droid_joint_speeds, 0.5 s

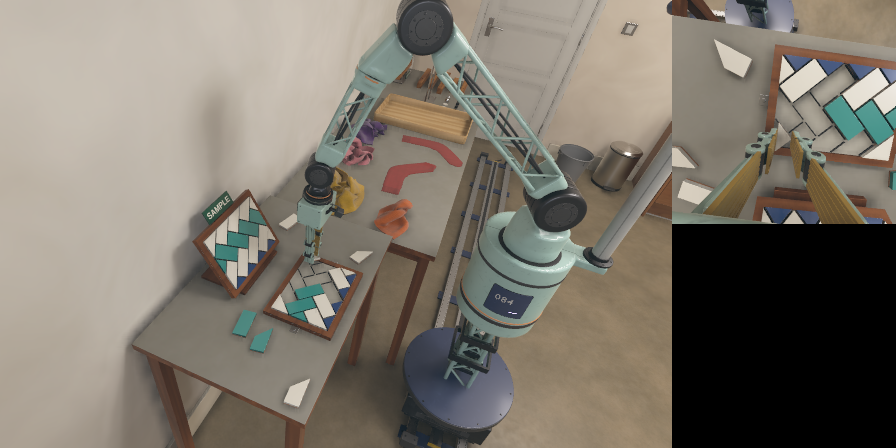R joints 72 44 116 3 19 -164, 250 -654 64, 2 -1 -100, 100 0 2, 26. Torso joints 227. Base. Camera 1214 -274 1084, -73 -23 -65, -38 92 10

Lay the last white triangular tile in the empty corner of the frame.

[0.02, 0.01, 0.02, 0.04, -0.04, -0.09, 0.89, 0.000, 0.000, 0.000, 0.000]
